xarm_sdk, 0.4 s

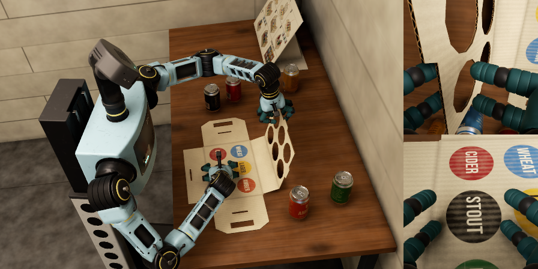R 321 136 26, -16 79 -59, 98 20 0, 64, tips 19 -40 124, 19 40 124, -19 40 124, -19 -40 124. L 525 247 176, 15 4 -99, -96 -22 -15, 21, tips 19 7 109, 19 -30 114, -19 -30 114, -19 9 109. Base. Camera 514 -933 1353, -15 67 -72, 99 12 -9
right.set_servo_cartesian([320.8, 136.5, 26.1, 179.9, -54.0, 101.6])
right.set_gripper_position(484)
right.move_thumb(18.6, -40.2, 123.7)
right.move_index(18.6, 39.6, 123.9)
right.move_middle(-18.6, 39.9, 124.0)
right.move_ring(-18.6, -40.1, 123.9)
left.set_servo_cartesian([525.1, 247.1, 175.5, -171.1, 0.1, -77.3])
left.set_gripper_position(162)
left.move_thumb(18.5, 7.1, 109.1)
left.move_index(18.6, -30.4, 114.3)
left.move_middle(-18.6, -30.5, 114.4)
left.move_ring(-18.6, 9.4, 109.1)
base.move(0.0, 0.0, 0.0)

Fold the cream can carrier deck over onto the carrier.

right.set_servo_cartesian([319.7, 135.9, 21.1, 180.1, -53.8, 101.6])
right.set_gripper_position(487)
right.move_thumb(18.6, -40.5, 123.3)
right.move_index(18.6, 39.7, 123.6)
right.move_middle(-18.6, 37.2, 124.6)
right.move_ring(-18.6, -43.8, 124.7)
left.set_servo_cartesian([498.9, 240.9, 187.1, -169.4, -0.1, -77.3])
left.set_gripper_position(96)
left.move_thumb(18.5, 3.5, 107.0)
left.move_index(18.6, -23.0, 111.8)
left.move_middle(-18.6, -23.0, 111.9)
left.move_ring(-18.6, 4.0, 105.5)
base.move(0.2, 0.1, 0.0)
